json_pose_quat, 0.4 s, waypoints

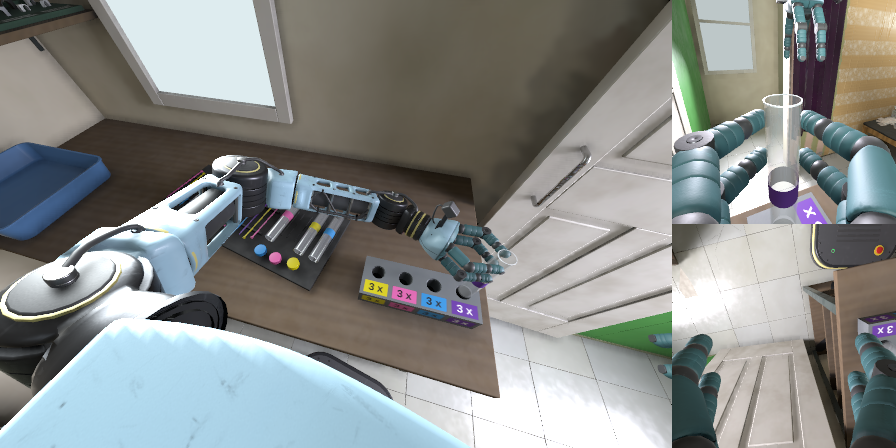R 327 -385 251, 0 0 -100, 0 100 0, 112, tips 19 -66 131, 19 66 131, -19 66 131, -19 -66 131. L 413 -148 185, -20 -98 0, -98 20 -1, 23, tips 19 18 130, 19 -21 131, -19 -20 131, -19 19 131. Base. Head 26 53. Camera 119 31 564, 53 26 -80, 44 -90 0
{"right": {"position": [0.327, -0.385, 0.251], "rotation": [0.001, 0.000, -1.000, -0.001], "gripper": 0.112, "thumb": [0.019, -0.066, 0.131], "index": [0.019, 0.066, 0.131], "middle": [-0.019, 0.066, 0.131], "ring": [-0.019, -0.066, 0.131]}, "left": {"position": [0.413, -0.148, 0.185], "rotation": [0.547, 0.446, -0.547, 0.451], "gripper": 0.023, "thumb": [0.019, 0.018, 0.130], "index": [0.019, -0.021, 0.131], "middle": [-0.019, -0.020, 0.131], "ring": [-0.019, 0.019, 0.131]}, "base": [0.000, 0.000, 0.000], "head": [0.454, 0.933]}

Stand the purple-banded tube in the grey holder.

{"right": {"rotation": [0.001, 0.000, -1.000, 0.000]}, "left": {"position": [0.412, -0.149, 0.154], "rotation": [0.547, 0.444, -0.546, 0.453], "gripper": 0.008, "thumb": [0.019, 0.003, 0.124], "index": [0.019, 0.004, 0.120], "middle": [-0.019, 0.004, 0.120], "ring": [-0.019, -0.003, 0.121]}}
